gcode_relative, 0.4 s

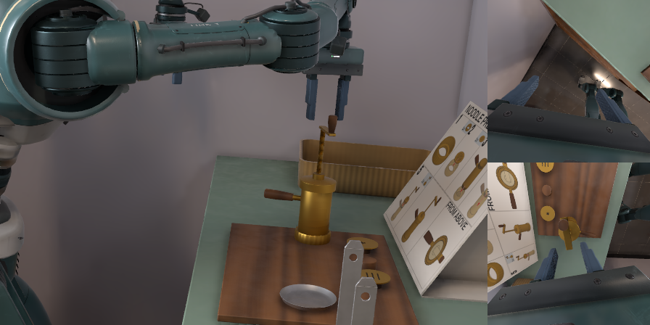R 558 -40 1056, 1 0 -100, -99 17 -1, 44. L 415 424 1049, 0 0 -100, 0 -100 0, 110. Base. Camera -181 -1300 1328, 41 88 -25, 91 -40 7

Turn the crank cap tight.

T1 G91 G1 X-0.3 Y-0.2 Z0.0 A0.1 B0.5 C51.4 S44.2
